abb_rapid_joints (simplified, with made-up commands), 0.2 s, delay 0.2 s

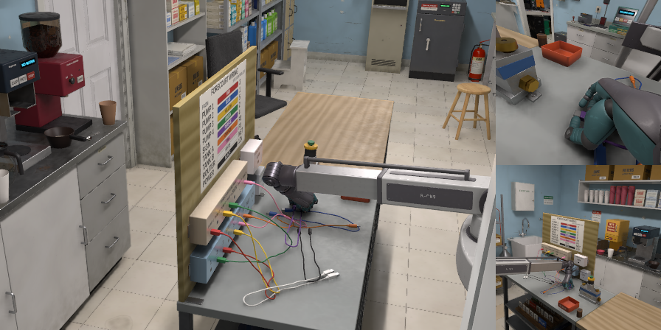R joints 12 83 264 -36 -109 166, 680 -278 0, 9 -46 -88, -99 -14 -3, 8, tips 19 29 104, 18 67 105, 6 36 87, -9 31 78, -18 32 70. Torso joints 628. Base. Camera 367 1699 1028, 24 -89 -40, -96 -27 2
MoveAbsJ [12.3,82.6,264.4,-35.8,-108.7,165.5], v10, fine, tool0;
g_MoveTo 8.0;
Set_thumb [19.0,28.8,103.7];
Set_index [17.8,67.1,105.1];
Set_middle [6.4,36.4,86.8];
Set_ring [-8.7,30.8,77.8];
Set_little [-18.5,31.8,70.1];
Set_torso [628.0];
Set_base [0.0,0.0,0.0];

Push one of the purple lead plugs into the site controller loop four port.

MoveAbsJ [11.0,82.4,259.4,-35.6,-109.4,166.8], v100, fine, tool0;
g_MoveTo 8.3;
Set_thumb [17.3,28.4,104.6];
Set_index [17.5,66.4,105.2];
Set_middle [6.6,36.8,86.9];
Set_ring [-9.0,30.9,78.1];
Set_little [-17.9,32.3,71.5];
